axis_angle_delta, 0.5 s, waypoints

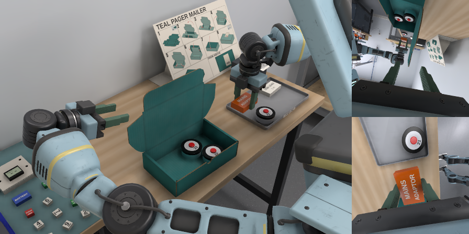R 520 -212 116, 0 -1 -100, -100 -1 0, 51. L 625 234 255, -9 -96 -25, 100 -9 -2, 50. Base. Camera 0 658 824, 55 -56 -62, -71 -70 1

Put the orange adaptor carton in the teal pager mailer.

right position: -2.7 16.9 -0.7; rotation: 0.04 0.02 -1.00 4.4; gripper: 4.6
left position: 0.0 0.0 -0.1
